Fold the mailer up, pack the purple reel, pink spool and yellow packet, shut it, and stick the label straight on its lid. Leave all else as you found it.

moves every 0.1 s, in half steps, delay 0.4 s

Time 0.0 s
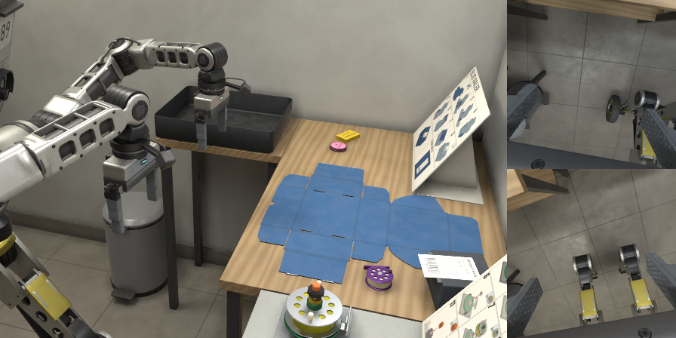C528 R448640464500600500464500407110e402599410 L476649568500600500464500407110e415607604

hold
R500496500 L500496500
R500482500e500482500 L500482500e500482500
R500466500e500464500 L500466500e500466500
R500454500e500456500 L500454500e500456500
R500448500e499454502 L500448500e499452497
R500450500e499456502 L500450500e499454497
R500460500e500460500 L500460500e500460500
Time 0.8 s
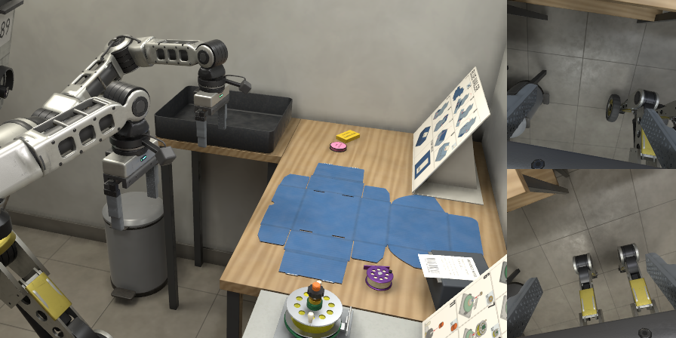C528 R448638464500600500464500407110e402597410 L476648568500600500464500407110e415605604

R500462500e500460500 L500462500e500460500
R500462500e500460500 L500462500e500460500
R500464500e501462498 L500464500e500462500
R500474500e502466497 L500474500e501468503
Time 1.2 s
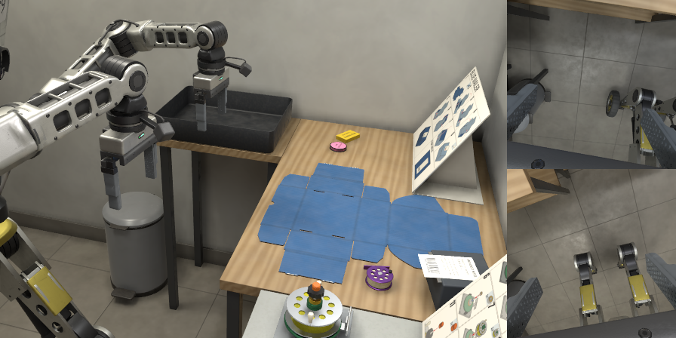C528 R448626464500600500464500407110e401587410 L476635568500600500464500407110e415595604

R500488500
hold
hold
hold
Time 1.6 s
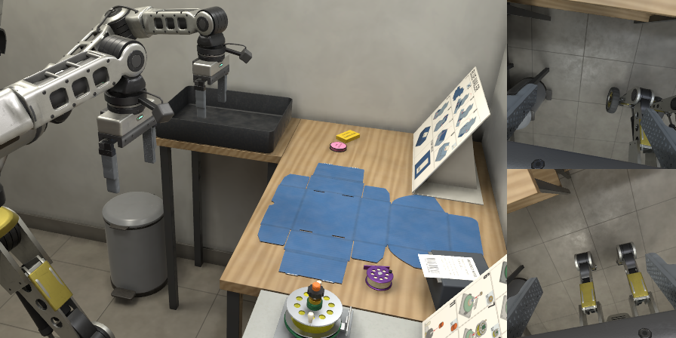C528 R448618464500600500464500407110e402578410 L476627568500600500464500407110e415586604

hold
hold
L499500502
L499504506497496501500
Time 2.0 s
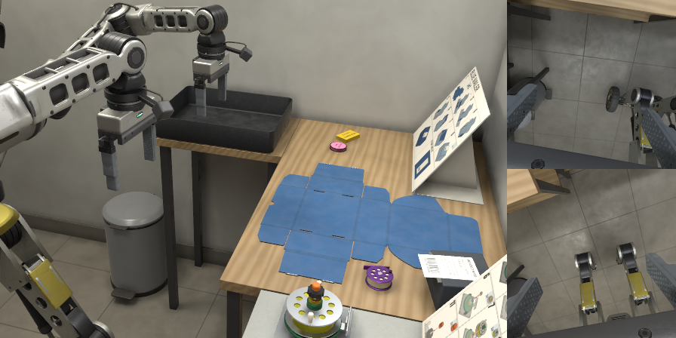C528 R448618464500600500464500407110e402576410 L476627568500600500464500407110e415584604

L500510512497492501500
L499516516494490501500
L497522520492488502500e491526515
L496530521491484504500e489532517
L496536518490482505500e492540516
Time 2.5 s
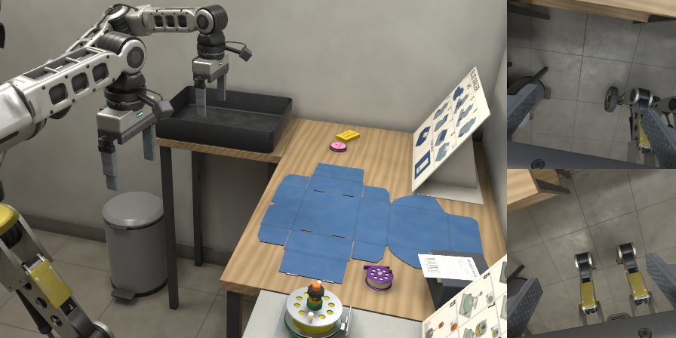C528 R448617464500600500464500407110e402576410 L476628569500600499466499406110e415585605

L497544512487482506500e495552516
L497552505486482508500e499558513
L499558494486484508500e504562509
L501560479486486510500e512568503
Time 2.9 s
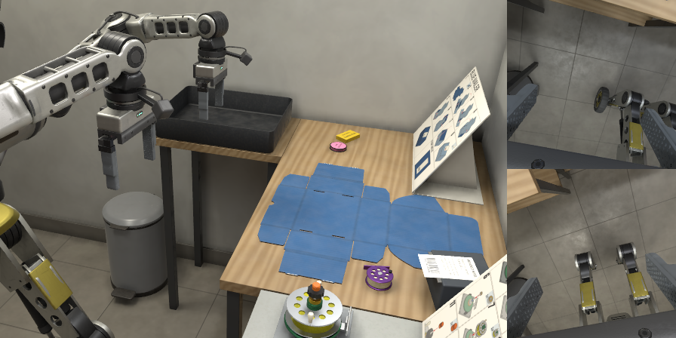C528 R448617464500600500464500407110e402576410 L475633573498600492476492403110e413591608

L503562464486490510500e521574496
L505562449486494510500e529574487
L508558434488498512500e541566476
L513550419491502511500e546560467
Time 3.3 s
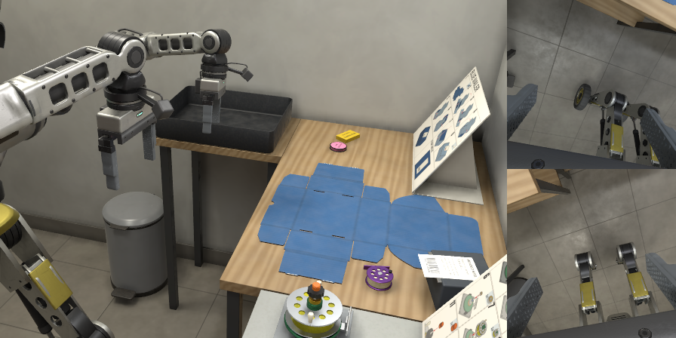C528 R448617464500600500464500407110e402576410 L475645573494598481490480403110e413604611

L513542407492504509500e554550458
L512532397496508507500e555540452
L511520391501512503500e561530443
L509510390504514500500e562520437
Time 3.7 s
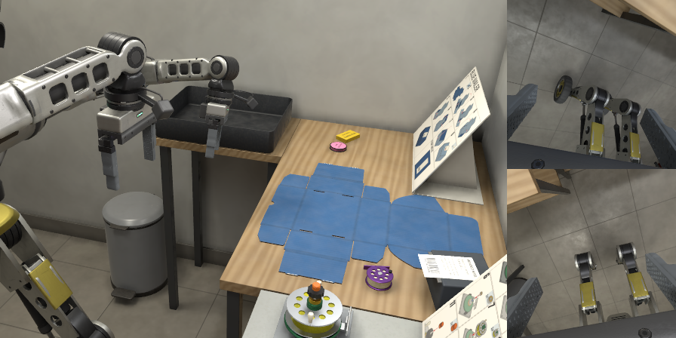C528 R448618464500600500464500407110e402576410 L477658561486595471496471405110e419619608

L507500394508514498500e563506433
L505492397510516495500e558492432
L503486403512516491500e554482432
L501484414515514488500e547474435
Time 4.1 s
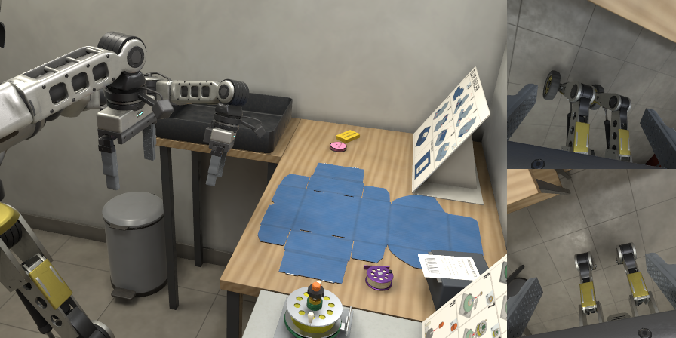C528 R448617464500600500464500407110e402576410 L479664538480594471490469405110e432629597

L502480424514512485500e541470438
L502478433514512485500e533468443
L501478444514510485500e527464449
L501478453514508485500e520464456
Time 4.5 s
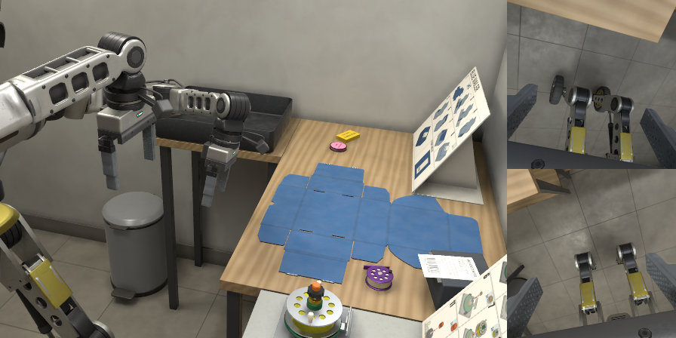C528 R448617464500600500464500407110e402576410 L480663518481596481479477405110e445628582

L501480463511508486500e516472458
L501484472510506487500e511478467
L500488481508504491500e509478475
L501490487504502493500e505484484
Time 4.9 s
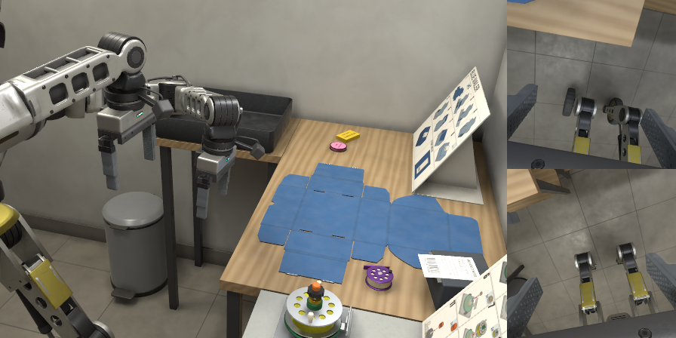C528 R448617464500600500464500407110e402576410 L480658502492600495468493406110e453621569

L500496493502500497500e503492492
hold
hold
hold
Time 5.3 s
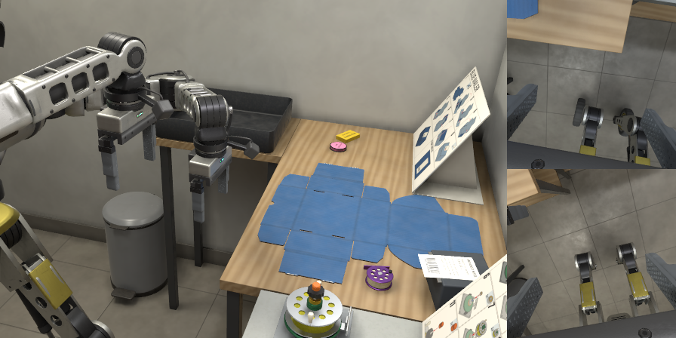C528 R448618464500600500464500407110e402576410 L480655496500600503464503407110e456615561

hold
R501500503
R501500506504502500500
R502500513509504501500
R503500518516508501500
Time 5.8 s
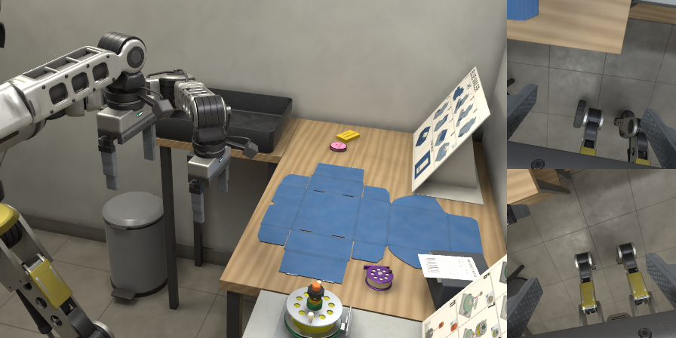C528 R448617464500600500464500407110e402576410 L480654495501600503464504407110e456614560

R503498525521510501500
R503494533525512501500e499506490
R506490539531516503500e497506489
R508484545536520506500e498512487
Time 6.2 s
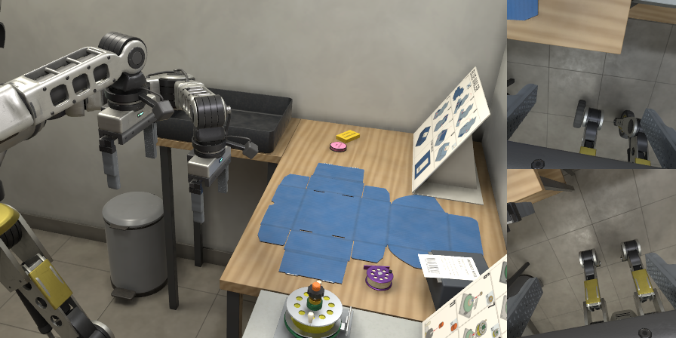C528 R448617466500600505462504408110e402577410 L480654495501600503464503407110e456614560

R510478548542522507500e501516484
R512468550546526510500e500518481
R513458551551530513500e500522481
R521446550556532516500e498522480
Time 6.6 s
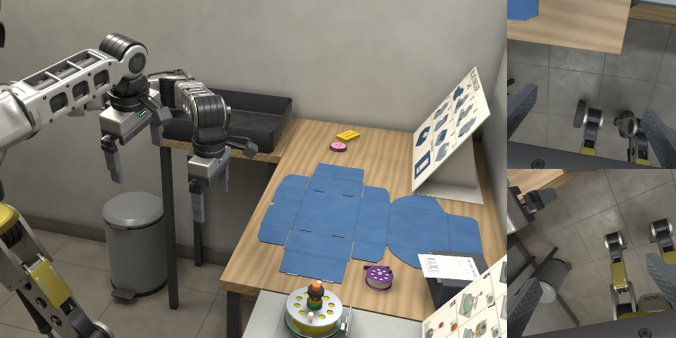C528 R449616472500597522454520414110e402578407 L480654496501600503464503407110e456614560

R529436541560536521500e498524477
R541436521562546529500e496534469
R552466488554552538500e494544464
R555508456537554546500e489552458
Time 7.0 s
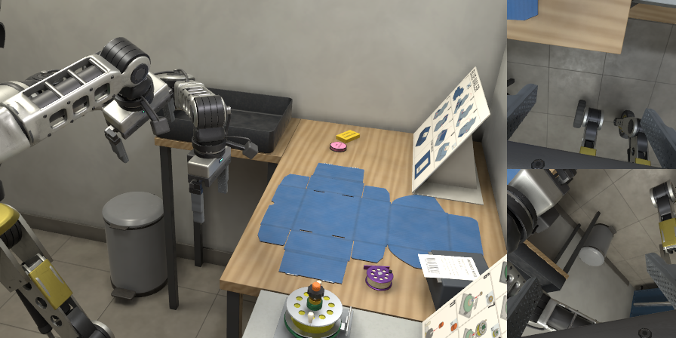C528 R452608485501581559433544440110e402582404 L480654496501600503464504407110e456614560

R552542443527552552500e489554460
R547560440522552556500e484552462
R543570437523552559500e482548465
R541566441527554559500e479548466
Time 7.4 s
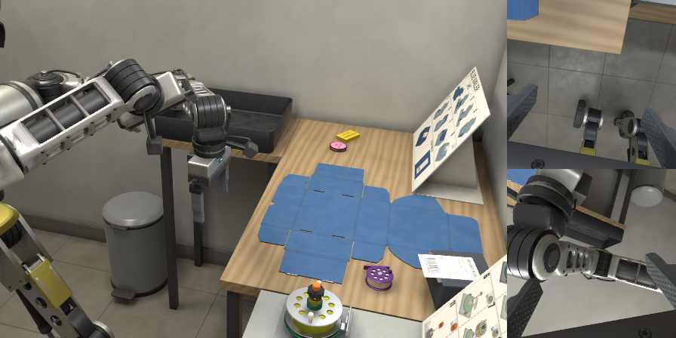C528 R462598486512552585409540488110e401589398 L480654495501600503464503407110e456614560

R538538465541552556500e481540474
R531482510555544544500e490526486
R528430543562534529500e503506502
R522404551563528520500e507498507
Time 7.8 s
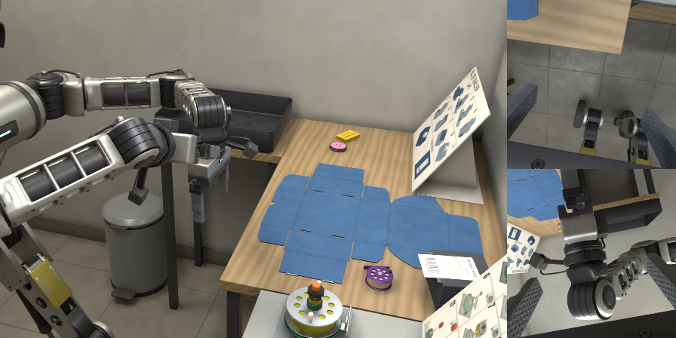C528 R472611472526544586405496530110e398601390 L480654496501600503464503407110e456614560

R521408541562528522500e510496511
R523414528564530526500e508494510
R524430515563530532500
R524442503561530535500
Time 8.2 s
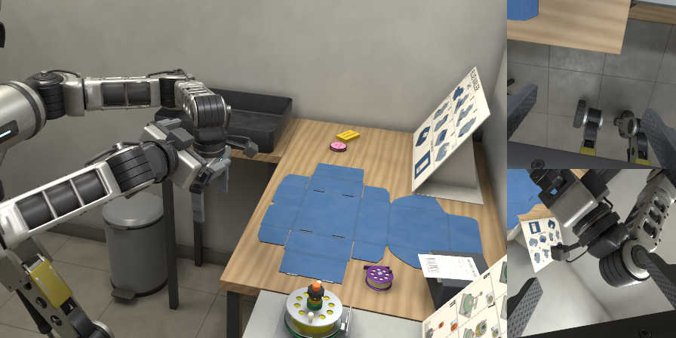C528 R479604476543517589424453545110e396606387 L480654495501600503464503407110e456614560

R525462494559530538500
R523480489557530540500
R520498482554530543500
R518516478549532547500
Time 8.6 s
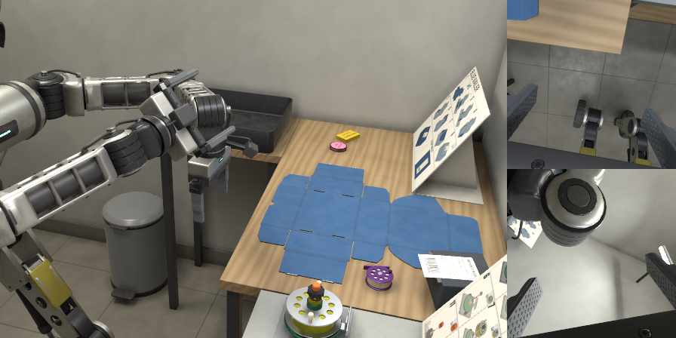C528 R484587481562488578448420529110e398605389 L480654496501600503464503407110e456614560

R512532477546532547500
R503546476541534549500
R495558474536534548500
R484566476530534547500
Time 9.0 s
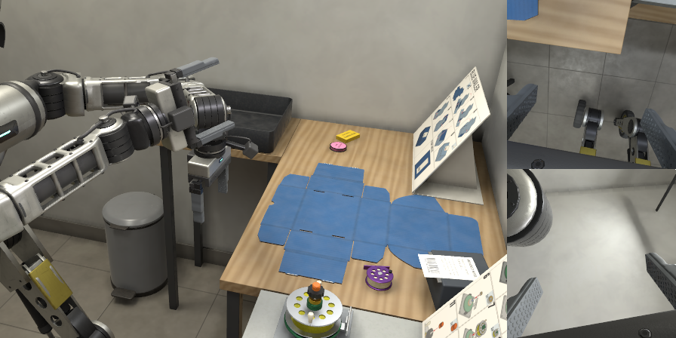C528 R489584478582483554481402498110e400605391 L480654495501600503464503407110e456614560

R475574473525536546500e507490511
R464576471519536545500
R457578467515536544500
R456584445517542548500e502498504
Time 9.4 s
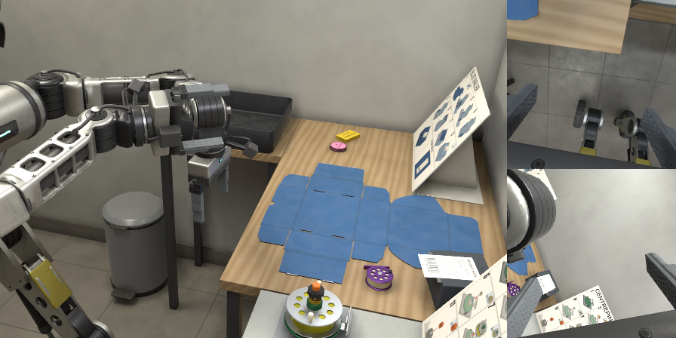C528 R488595473596503529513406469110e402604393 L480654495501600503464503407110e456614560

R468592407525554555500e493504489
R478596376535562557500e482514475
R478594369540564553500e473518464
R468584377538564549500e473522467
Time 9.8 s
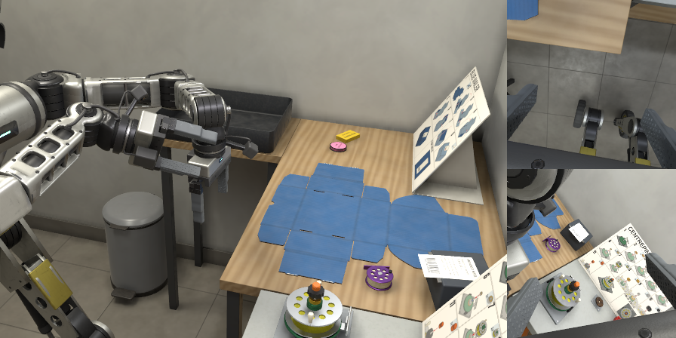C528 R480612465594534505532420449110e403604396 L480654496501600503464503407110e456614560

R459572395535560545500e472516469
R451564411533556542500e473514472
R447554425530550539500e474516474
R446546439527546536500e476514478 Le501498498
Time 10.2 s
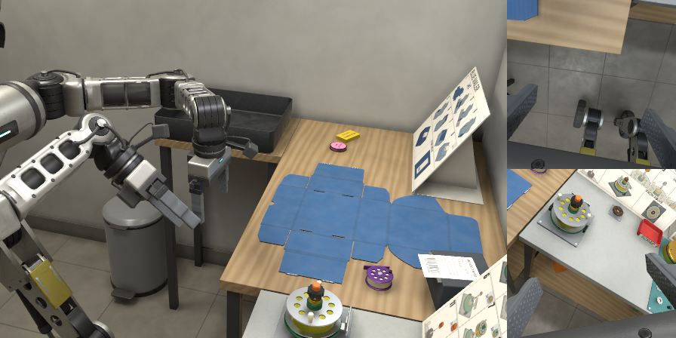C528 R474633440568571482528452417110e400606390 L480654495501600503464504407110e456614560

R449538450523542531500e478512482
R453530459520536529500e481510481
R457522467518532525500
R463516472515528521500
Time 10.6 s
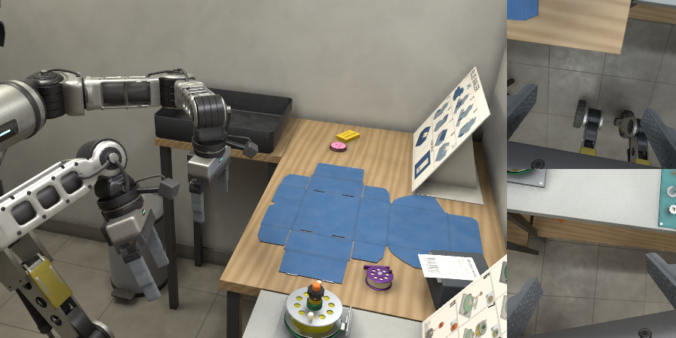C528 R463646421534592481500480402110e393610384 L480654495501600503464504407110e456613560

R469512478513522517500
R476510485510518514500
R481506488507514511500
R488504493505508508500
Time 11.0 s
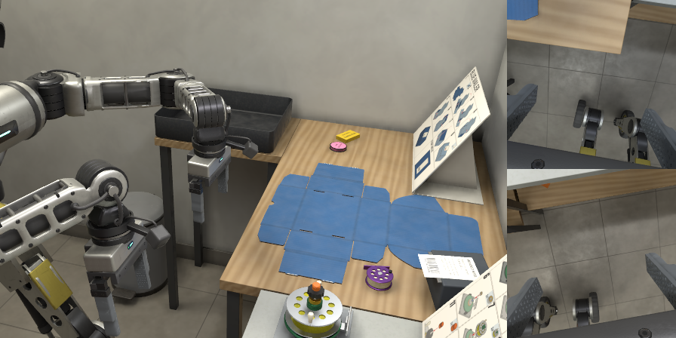C528 R453652413511599489476492403110e388613380 L480654495501600503464503407110e456613560

R495502497502504504500
hold
hold
B500500501
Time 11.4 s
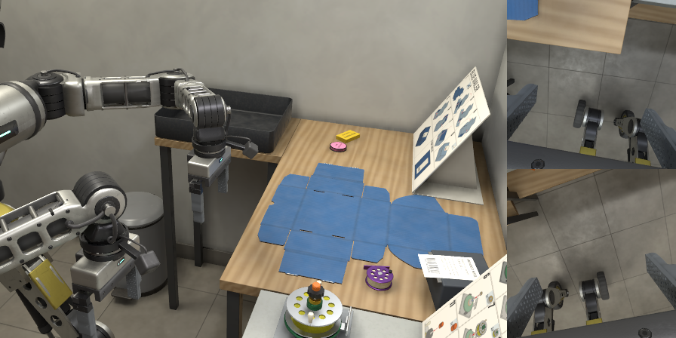C528 R448654409500600496465496406110e386614378 L480654495501600503464503407110e456613560

B500500506
B500500514
B499500522
L501500503 B499500530
R499500502 B499500538
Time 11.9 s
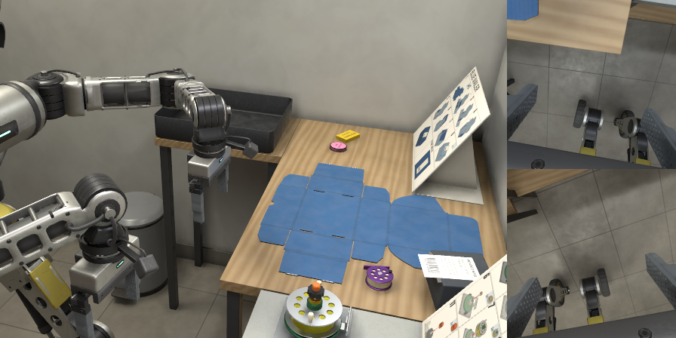C528 R447654409499600497464497407110e386615378 L480654496501600503464503407110e456613560

B499500545
B499500551
R502500501 B498500557
R502500501 B498500563
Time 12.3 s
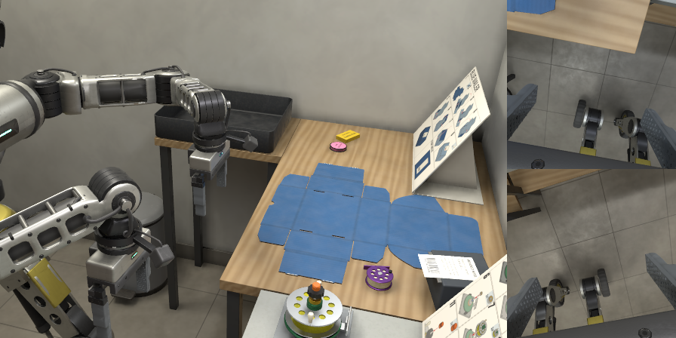C528 R452654416499600497470497405110e393615380 L480654504501600503470504405110e451613567

L499500502 B498500568
B498500573
R499500502500498500500 B498500576
B498500578
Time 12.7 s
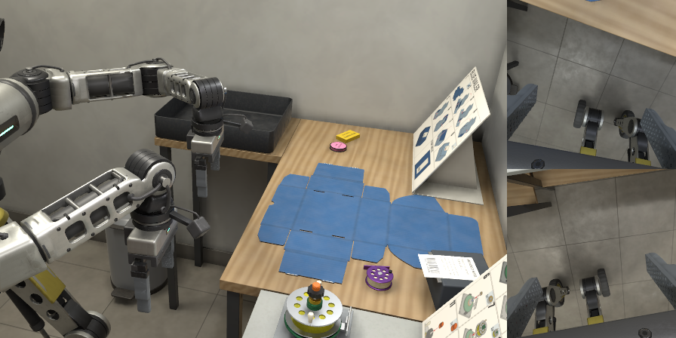C528 R463654432499600497485497401110e410615388 L477654524501600503485503401110e439613582

B498499580
B498499581
B498500581
L499500502 B498500581
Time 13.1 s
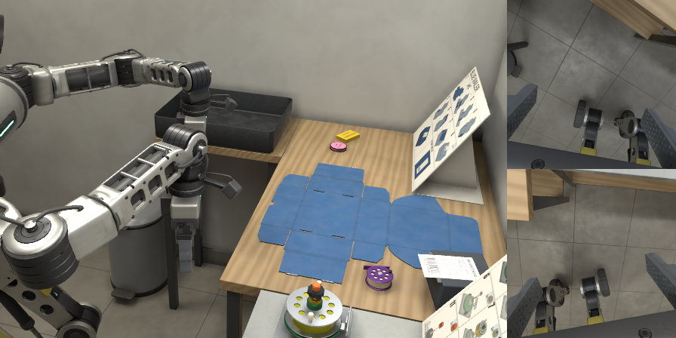C528 R473654459500600497508497400110e431615404 L466654551500600503508503400110e416613599

B498500580
B498500577
B498500573
B498500570
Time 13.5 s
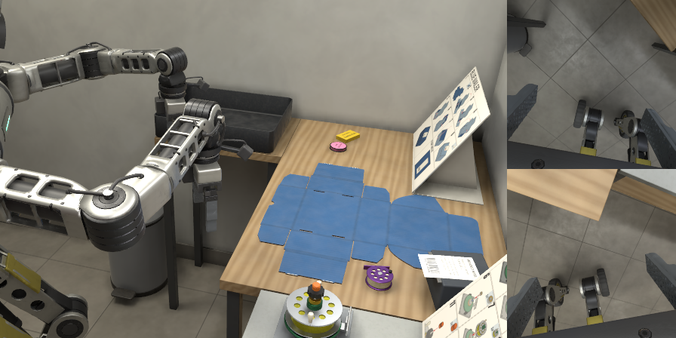C528 R478654490501600497532497405110e451615427 L448654578499600503532503405110e388613612

B499500566
B499500560
L503500499 B499500554
R501500498 B498500548
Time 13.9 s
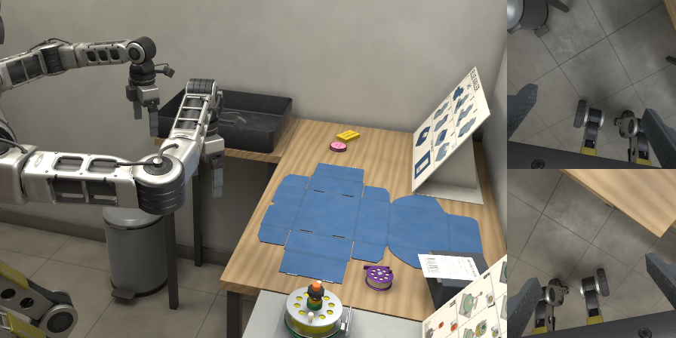C528 R475654521502600497554496416110e463615452 L425654599498600503553503416110e358613618

B499500541
B499500534
B499500526
R501500498 B499500518
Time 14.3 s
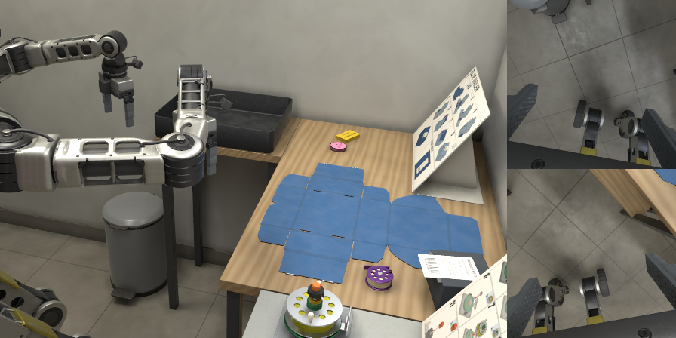C528 R467654543502600497569496427110e469615474 L404654611498600502568503427110e335613617

R502500497500502500500 L503498499 B500500509
R501500498 L503500499 B502500503
B508500501
B517500502
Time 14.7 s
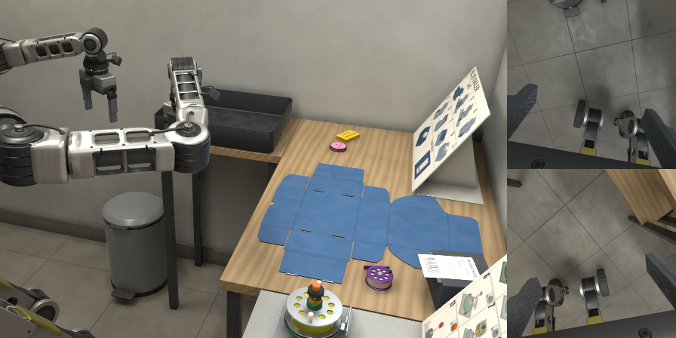C528 R461654555503600498576496435110e470615487 L392654616497600502575503434110e321613615

B527500503
B535500505
B543500506
B550500507
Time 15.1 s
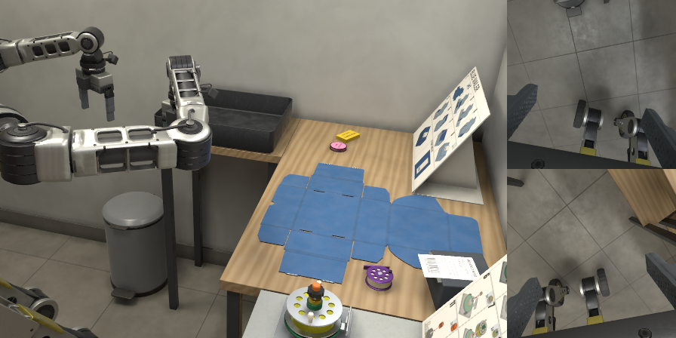C528 R461654558503600498577496436110e471615490 L390654617497600502577503436110e320613615

B556500507
B561500508
B565501509
B567501509
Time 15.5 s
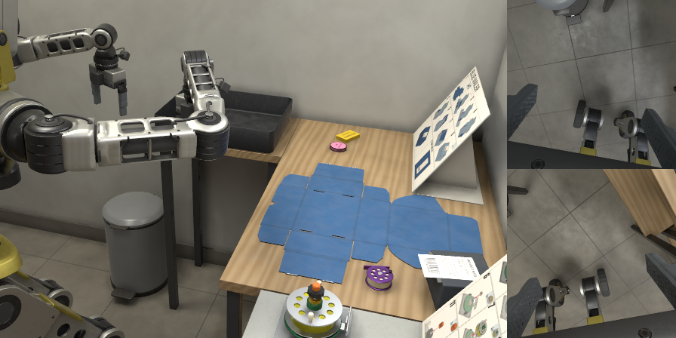C528 R469654571503600498578496437110e480615503 L397654629497600502578503437110e328613626

B568501509
B568500509
B566500508
B563500508
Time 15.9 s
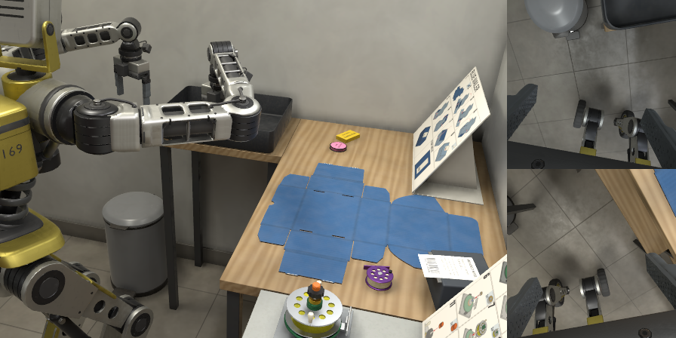C528 R482654591503600498579496439110e497615527 L409654648497600502579503439110e342613646

B559501508
B554501507
B547500506
B540500505
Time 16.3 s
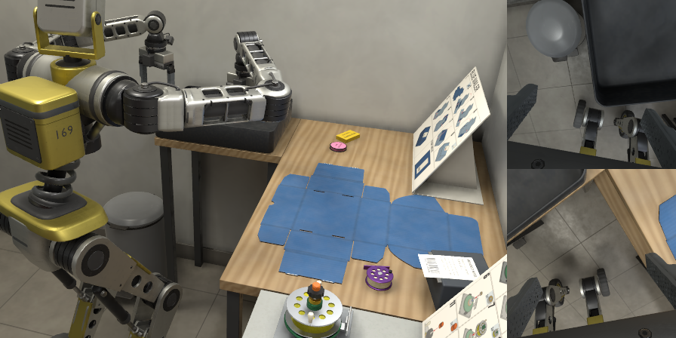C528 R500654622503600498581496441110e515615554 L426654676497600502581503441110e357613669

B532500504
B523500503
B514500502
hold
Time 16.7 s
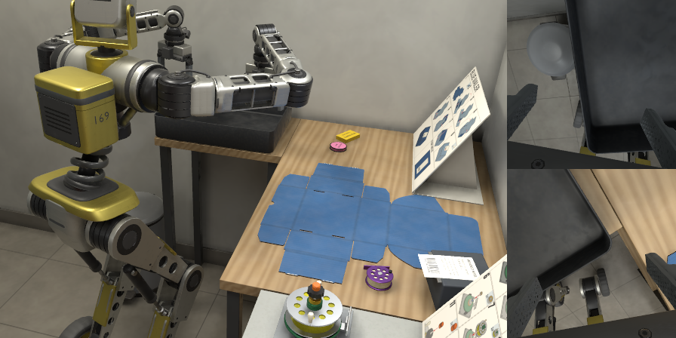C528 R513654644503600498582496443110e529615577 L437654697497600502582503443110e368613688

B500500495
B500500487
B501500479
B502500471
